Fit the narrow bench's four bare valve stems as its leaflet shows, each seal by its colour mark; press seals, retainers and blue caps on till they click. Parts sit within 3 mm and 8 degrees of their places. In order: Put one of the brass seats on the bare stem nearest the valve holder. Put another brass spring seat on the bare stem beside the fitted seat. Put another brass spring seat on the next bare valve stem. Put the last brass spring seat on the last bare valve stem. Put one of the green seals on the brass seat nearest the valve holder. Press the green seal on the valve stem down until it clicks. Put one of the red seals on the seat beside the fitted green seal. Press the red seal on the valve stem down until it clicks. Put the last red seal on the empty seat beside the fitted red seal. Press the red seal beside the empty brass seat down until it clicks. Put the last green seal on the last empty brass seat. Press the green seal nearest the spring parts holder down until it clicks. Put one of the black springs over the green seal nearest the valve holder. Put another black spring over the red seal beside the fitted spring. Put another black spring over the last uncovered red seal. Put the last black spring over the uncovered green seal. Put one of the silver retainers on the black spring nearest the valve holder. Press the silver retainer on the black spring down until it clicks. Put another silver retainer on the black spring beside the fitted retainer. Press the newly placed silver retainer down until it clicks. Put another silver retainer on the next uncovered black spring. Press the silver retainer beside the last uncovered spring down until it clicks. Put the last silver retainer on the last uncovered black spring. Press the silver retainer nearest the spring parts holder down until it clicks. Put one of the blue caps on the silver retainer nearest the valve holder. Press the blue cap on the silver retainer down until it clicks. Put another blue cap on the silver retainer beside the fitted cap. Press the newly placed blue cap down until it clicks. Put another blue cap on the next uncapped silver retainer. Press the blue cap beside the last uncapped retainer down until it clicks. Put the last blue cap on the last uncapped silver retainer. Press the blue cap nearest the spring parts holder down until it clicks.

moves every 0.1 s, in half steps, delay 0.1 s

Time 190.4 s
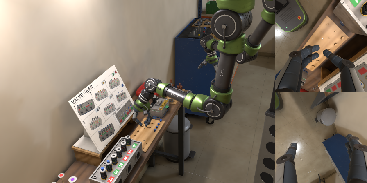C530 R613726699489596526433474569126t500425646i512574647m488574647e644661619 L494727560501600499401501487012t500515645i512486646m488486646e578671507

L579546609501524499500t500501500i500498500
L578546607501524499500m500499500
L574544603501524499500
L564542589503522497500
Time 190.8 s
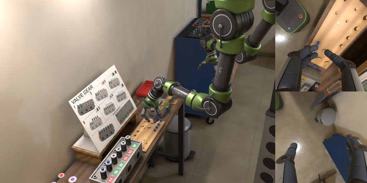C530 R613726699489596526433474569126t500425646i512574647m488574647e644661619 L506735577501600499400501500016t500517645i512484647m488484647e577671510

L554540571503518497500
L536536547
L522532526501506499500
L510522509
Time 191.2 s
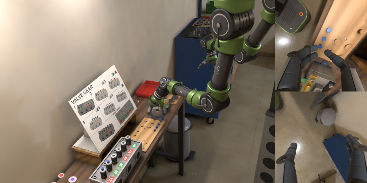C530 R613727699489596526433474569126t500425646i512574647m488574647e644661619 L514741589502600499400502509016t500517645i512484647m488484647e576671514

L503512503
hold
hold
hold
